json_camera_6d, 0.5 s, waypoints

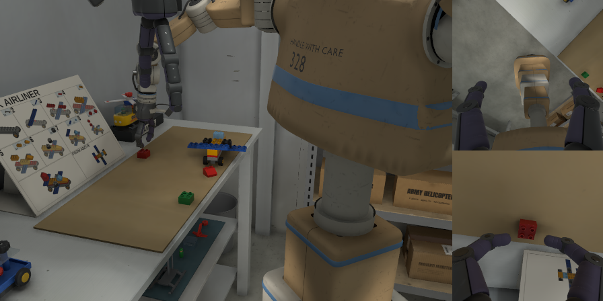R -264 -18 1357, -11 92 37, -17 35 -92, 46, tips 0 -32 130, 0 31 130. L -94 -86 578, 0 93 36, -42 -33 85, 126, tips 0 75 146, 0 -74 147. Base. Camera 1326, 0 -93 -36
{"right": {"position": [-0.264, -0.018, 1.357], "rotation": [0.980, 0.161, -0.120, -0.171, 0.352, -0.920], "gripper": 0.046, "thumb": [0.000, -0.032, 0.130], "index": [0.000, 0.031, 0.130]}, "left": {"position": [-0.094, -0.086, 0.578], "rotation": [-0.907, 0.152, -0.393, -0.421, -0.328, 0.846], "gripper": 0.126, "thumb": [0.000, 0.075, 0.146], "index": [0.000, -0.074, 0.147]}, "base": [0.000, 0.000, 0.000]}

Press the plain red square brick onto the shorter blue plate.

{"right": {"position": [-0.273, -0.015, 1.358], "rotation": [0.946, 0.216, -0.241, -0.305, 0.343, -0.888], "gripper": 0.046, "thumb": [0.000, -0.032, 0.130], "index": [0.000, 0.031, 0.130]}, "left": {"position": [-0.093, -0.086, 0.579], "rotation": [-0.907, 0.153, -0.392, -0.421, -0.329, 0.845], "gripper": 0.126, "thumb": [0.000, 0.075, 0.146], "index": [0.000, -0.074, 0.147]}, "base": [0.000, 0.000, 0.000]}
